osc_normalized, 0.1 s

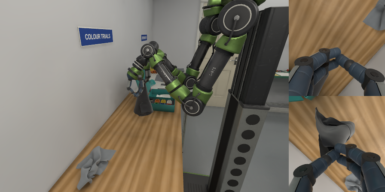R 498 -116 1185, 0 0 -100, -85 53 0, 0, tips 0 -4 146, 12 5 147, -12 6 147. L 493 128 1184, 0 0 -100, 90 43 0, 0, tips 0 6 144, 12 -2 146, -12 -3 146. Base. Camera 290 879 1494, 19 -90 -38, -98 -20 0

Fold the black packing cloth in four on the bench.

[-0.003, -0.001, 0.004, 0.000, 0.000, 0.000, 0.99, 0.000, 0.000, 0.000, 0.000, 0.000, 0.000, 0.000, 0.000, 0.000, -0.001, -0.001, 0.005, 0.000, 0.000, 0.000, 1.00, 0.000, 0.000, 0.000, 0.000, 0.000, 0.000, 0.000, 0.000, 0.000, 0.000, 0.000, 0.000]
